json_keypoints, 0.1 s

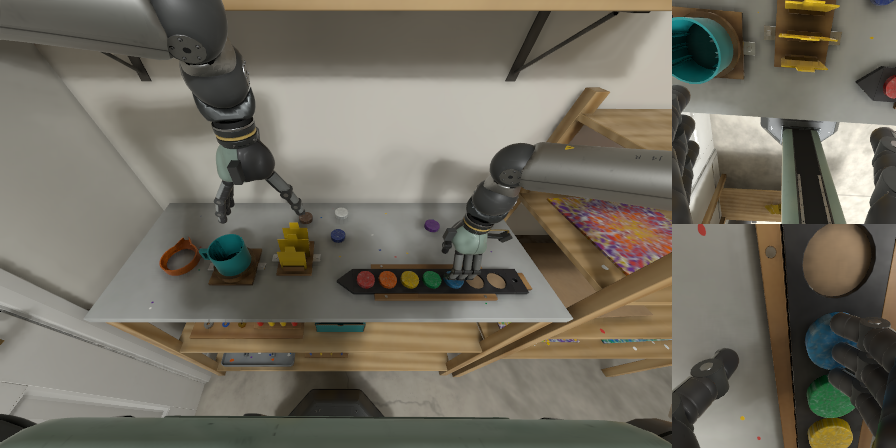R 478 -319 38, -2 0 -100, -100 0 2, 69, tips 0 -44 145, 23 41 146, 0 43 146, -23 41 146. L 459 152 257, 0 0 -100, 0 -100 0, 126, tips 0 76 145, 23 -74 147, 0 -74 147, -23 -74 147. Base. Camera 130 1 569, 68 0 -74, 0 -100 0
{"right": {"points": [479.9, -319.3, 158.0, 522.3, -318.9, 37.3, 433.2, -319.2, 38.8], "thumb": [0.0, -43.5, 144.9], "index": [23.0, 41.2, 145.7], "middle": [0.0, 43.2, 145.8], "ring": [-23.0, 41.5, 145.8]}, "left": {"points": [459.4, 151.6, 376.5, 459.5, 78.5, 256.6, 459.5, 224.6, 256.5], "thumb": [0.0, 75.7, 144.9], "index": [23.0, -74.0, 146.6], "middle": [0.0, -74.0, 146.6], "ring": [-23.0, -74.0, 146.6]}, "base": [0.0, 0.0, 0.000]}

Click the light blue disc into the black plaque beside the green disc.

{"right": {"points": [476.9, -319.9, 143.4, 520.5, -319.1, 23.3, 432.8, -319.3, 23.5], "thumb": [0.0, -43.9, 144.9], "index": [23.0, 41.6, 146.8], "middle": [0.0, 41.7, 146.5], "ring": [-23.0, 41.9, 147.1]}, "left": {"points": [461.7, 151.1, 375.6, 461.5, 78.0, 255.6, 461.5, 224.1, 255.6]}, "base": [0.1, 0.1, 0.000]}
